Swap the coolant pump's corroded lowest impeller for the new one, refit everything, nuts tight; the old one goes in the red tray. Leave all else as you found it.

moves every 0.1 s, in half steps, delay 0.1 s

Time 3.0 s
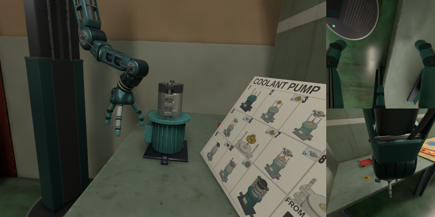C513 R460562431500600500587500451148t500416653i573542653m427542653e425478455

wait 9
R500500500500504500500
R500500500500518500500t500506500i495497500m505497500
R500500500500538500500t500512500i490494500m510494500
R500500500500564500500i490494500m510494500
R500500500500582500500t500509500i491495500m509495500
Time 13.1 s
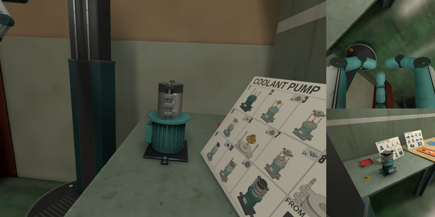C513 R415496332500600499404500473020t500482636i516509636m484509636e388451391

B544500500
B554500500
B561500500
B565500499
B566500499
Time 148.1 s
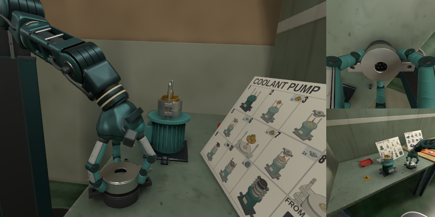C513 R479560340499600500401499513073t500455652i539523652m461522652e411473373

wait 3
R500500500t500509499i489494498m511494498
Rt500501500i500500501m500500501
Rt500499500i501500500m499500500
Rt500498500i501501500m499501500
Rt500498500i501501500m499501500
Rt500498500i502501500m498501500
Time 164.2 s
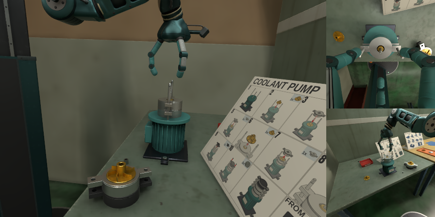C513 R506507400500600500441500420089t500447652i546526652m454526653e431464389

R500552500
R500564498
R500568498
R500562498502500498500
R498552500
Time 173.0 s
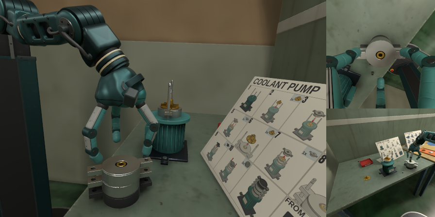C513 R479543340500600501401500513090t500446652i546527652m454526652e406475376

R514472525500486500500t500509500i492496500m507496500
R525452540498478500500t500512500i489494500m510494500
R532436554500470500500t500512500i489494500m510494500
R539422567500464500500t500512500i490494500m510494500
R542414575500460500500t500511500i490494500m510494500
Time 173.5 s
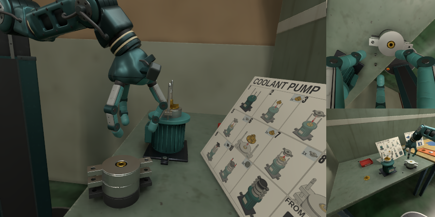C513 R486529352500600500400500491063t500461652i534520652m466520652e408475378

R544410579500458500500t500511500i490494500m510494500
R545412581502456500500t500511500i490494500m510494500
R545420587502454500500t500506499i493496498m508496498
R544430595502450502500t500501500i499500500m501499500
R542450605500448502500t500501500i498499500m502499500
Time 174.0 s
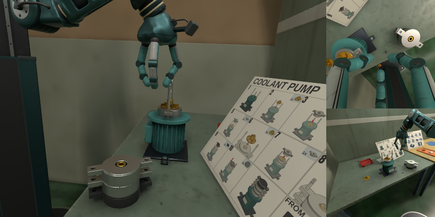C513 R497507374500600499412500452035t500474652i522513651m478513651e421470381

R539470611502446500500t500510496i488493495m512493495
R532490602502452500500t500501501i500500501m501500501
R523502584502460500500t500503499i495497498m505497498
R515508559502472500500t500496503i505503503m495503503
R509508539502482500500t500498501
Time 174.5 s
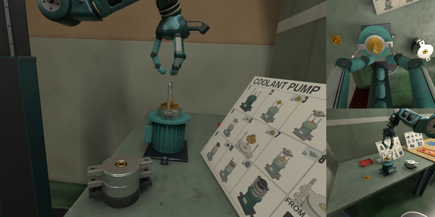C513 R505505398500600500438500422026t500477651i518510651m482510651e430464388

R505504518500492500500
hold
hold
R498516498
R498538498
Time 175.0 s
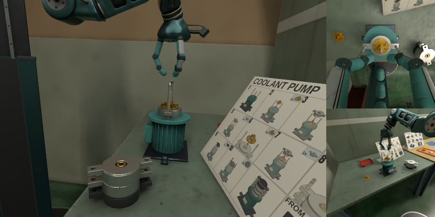C513 R506506400500600499441499419032t500475652i521512652m479512653e431464389

R498560500502500500500
R500570500
R500568498
R500562498
R498546500
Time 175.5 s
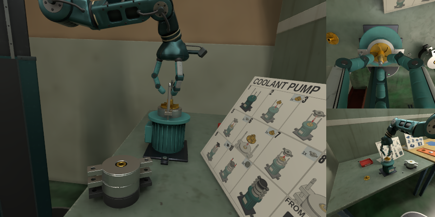C513 R506523400500600500441500419032t500475652i521512652m479512653e429465389

R498532500
R500516500
hold
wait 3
Rt500503500i498499500m503499500
Rt500505500i496498500m504497500
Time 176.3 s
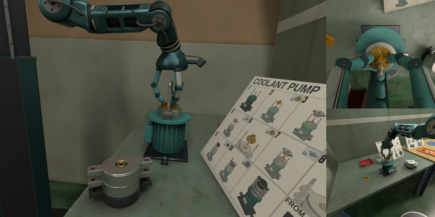C513 R505527400500600500441500419032t500476652i521512652m479512653e429465389

Rt500505500
Rt500505500i496498500m505497500
Rt500505500i496498500m505497500
Rt500505500i496498500
Rt500503500i496497500m505497500
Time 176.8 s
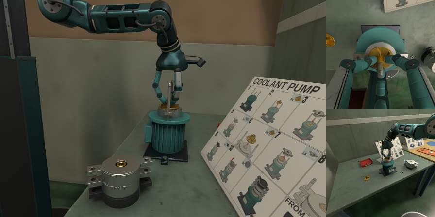C513 R505527400500600500441500419018t500483653i516509653m486508653e429465389

Rt500500499i498499500m501500500
Rt500506497i494496496m507496496
Rt500511495i488493493m513493492
R500498500t500515493i484491490m517490489
R500480500
R500462500t500513494
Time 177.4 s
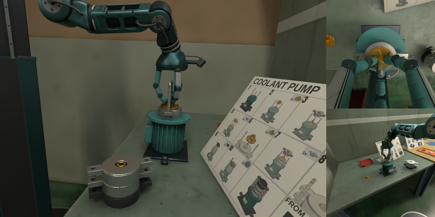C513 R505527400500600500441500419014t500484652i514508652m488507652e429465389

R500446500
R500436500
R500434500
R500436498
R498438494500502500500
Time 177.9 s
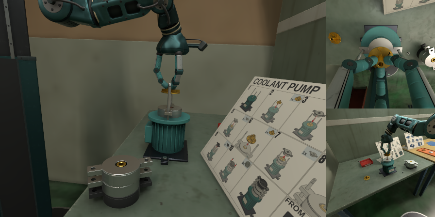C513 R505512400500600500441500419014t500484652i514508652m488507652e430465389

R497442486500506500500
R491460467500516502500
R484478445500526502500
R475494418500538500500
R472502398500546500500
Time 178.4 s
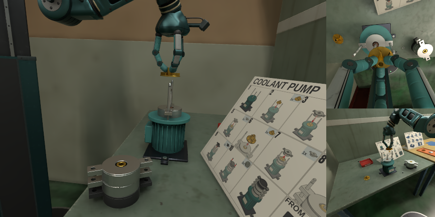C513 R503501391500600500430500429014t500484652i514508652m488507652e428466385

R465514388500552500500
R461528389500554502500
R458550397498552502500
R458566407498548500500
R457582419498544500500
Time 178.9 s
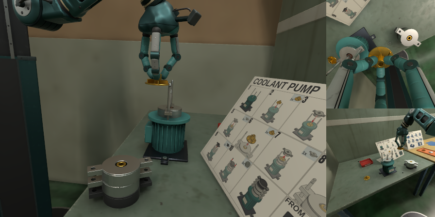C513 R493509363500600501405500468014t500484652i514508652m488507652e416472378

R458592427498540500500
R457596433498538500500
R459594437498536500500
R463584443498532500500
R470570454498526498500
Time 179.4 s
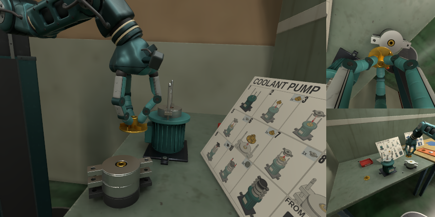C513 R482533345499600501400499503014t500484652i514508652m488507652e407475376

R482552471498516498500
R491536489
R500518496500502500500
R500506500
hold
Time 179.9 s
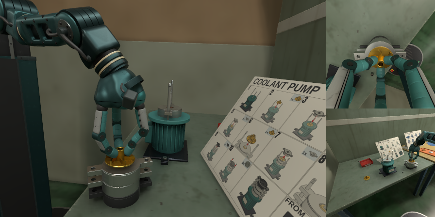C513 R479544340500600501401500514014t500484652i514508652m488507652e406475376

hold
R500508502500500496500
R500514502500500494500
R498512502500500496500i486491492m515490491
hold
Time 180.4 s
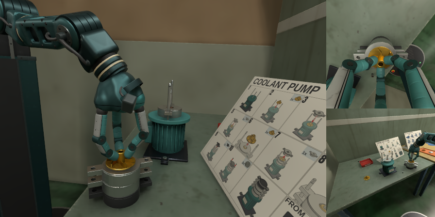C513 R479546340502600500401502514014t500484652i514508652m488507652e405475376

hold
Rt500510495i489493494m511492493
Rt500503498i496497498m504497498
R502500500t500499500i501500500m499500500
Rt500499500i501501500
Rt500498500i502501500m499501500
Rt500498500i502501500m498501500
R500500500t500494500i505503500m494503500
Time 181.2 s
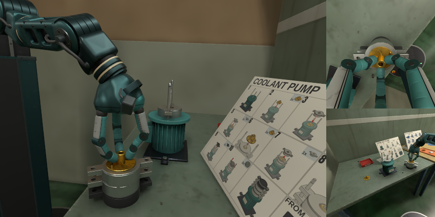C513 R479546340503600500401503514019t500482652i516509652m486508652e405475376

Rt500492500i507504500m491505500
Ri505503500m493504500
hold
Ri501501500
hold
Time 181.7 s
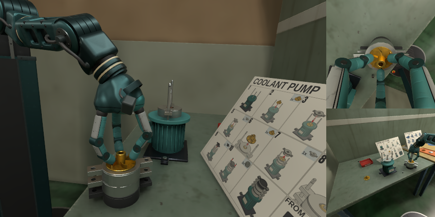C513 R479546340503600500401503514035t500474652i522513652m478513652e405475376

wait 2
R500498500
R500488500500500502500
R500478500498500506500
R500470500
R500464500
R500466500
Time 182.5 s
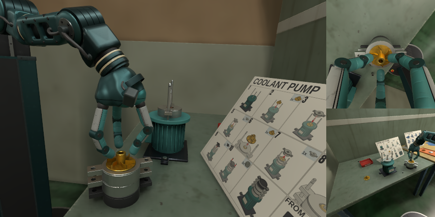C513 R479541340500600500401500513036t500474652i522513652m477513652e405475376

R500472500
R500484500
R500494500
hold
hold
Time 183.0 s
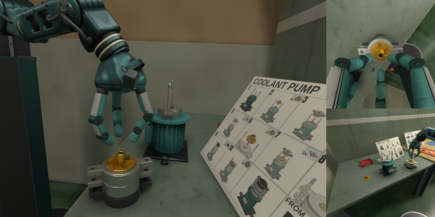C513 R479536340500600500401500514036t500474652i522513652m477513652e405476377

R507486509500494500500t500494500i505503500m495503500
R514468519500488500500t500489500i510506500m490506500
R522446530500482500500t500484500i514508500m486508500
R530430544502476500500t500482500i516509500m484509500
R537416557502468500500t500483500i516509500m484509500
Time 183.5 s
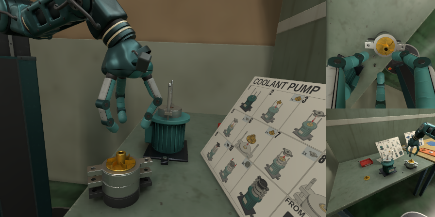C513 R483526346500600500400500501065t500458652i535520652m465520653e407475377

R541412567500462500500
R545418581500456500500
R544432593500452502500
R542452605502448502500
R543470611502444502500
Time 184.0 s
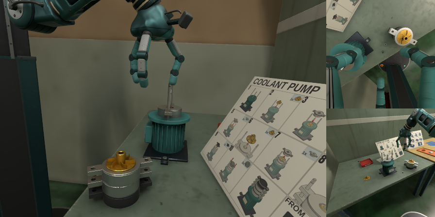C513 R495507368500600499408500461090t500447652i546527652m454527653e419471380

R539486615502444500500
R537496611502446500500
R532500600502452500500
R527500582502462500500
R519500557502472500500
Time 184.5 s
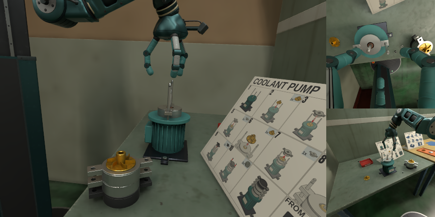C513 R504505395500600500434500425090t500447652i546527652m454527653e429465387

R511498535502482500500
R505498516
R500500506500498498500
hold
R500500500500500500500
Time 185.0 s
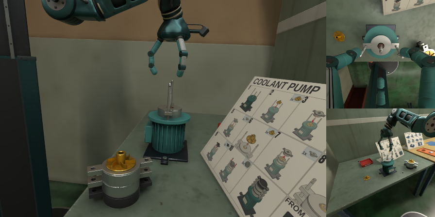C513 R505505400500600500441500419090t500447652i546527652m454527653e431464389

hold
hold
R498520498
R498540498
R498560498
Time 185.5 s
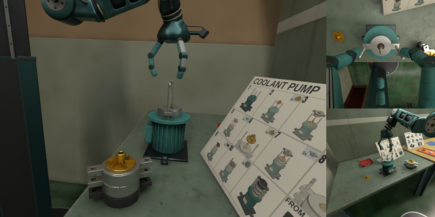C513 R505509400500600500441500419090t500447652i546527652m454527653e430464389

R500570498
R500580498
R500580498
R500574498
R500564500
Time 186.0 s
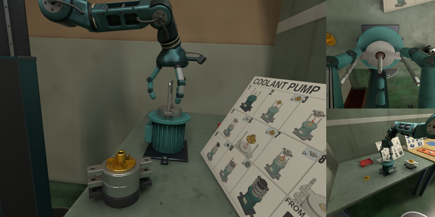C513 R505529400499600500441500419090t500447652i546527652m454527653e430465389

R500548500
R500532500
R500516500
hold
hold
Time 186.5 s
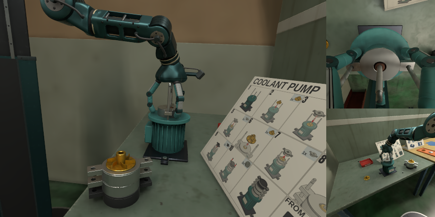C513 R505536400500600500441500419090t500447652i546527652m454527653e431464389

hold
Rt500505500i495497500m504498500
hold
Rt500505500m504498500
Rt500505500i496498500m504498500
Rt500505500i496498500m504497500
Rt500499500i496498500m504497500
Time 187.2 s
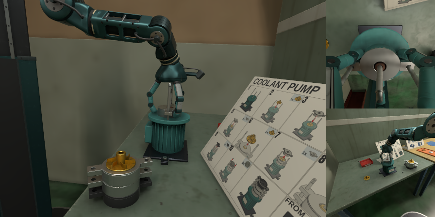C513 R505536400500600500441500419079t500452653i541524652m458524653e430464389

Rt500499500i500500501m504497500
Rt500504499i496498499
Rt500512498i488493497m512493497
Rt500518496i479488494m519489494
R500490500t500519496i478487494m522487493
R500472500
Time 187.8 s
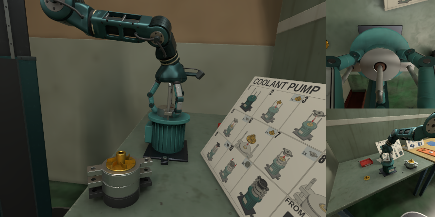C513 R505536400500600500441500419074t500454652i539522652m462522652e430465389

R502452500m521488494
R500438500
R500432498
R500432500
R500434500
